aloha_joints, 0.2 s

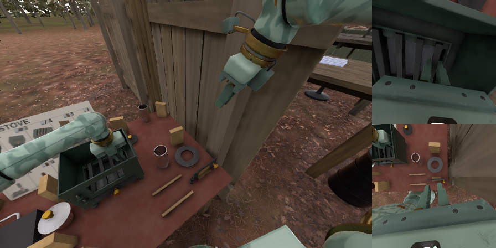R joints 151 57 -110 128 141 -93 67, 408 -200 421, 30 16 -94, 48 -88 0, 18. L joints 79 33 -80 85 105 -100 100, 551 169 112, 2 -7 -100, 32 -95 7, 14. Torso joints 279. Base. Head -17 43. Camera 170 -24 599, 70 -22 -68, -30 -96 0
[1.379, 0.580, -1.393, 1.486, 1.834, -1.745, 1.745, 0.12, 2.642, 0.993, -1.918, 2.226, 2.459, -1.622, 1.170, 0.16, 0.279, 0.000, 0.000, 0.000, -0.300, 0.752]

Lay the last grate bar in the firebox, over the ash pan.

[1.370, 0.581, -1.391, 1.479, 1.826, -1.737, 1.734, 0.00, 2.642, 0.992, -1.918, 2.227, 2.459, -1.621, 1.171, 0.16, 0.279, 0.000, 0.000, 0.000, -0.300, 0.752]
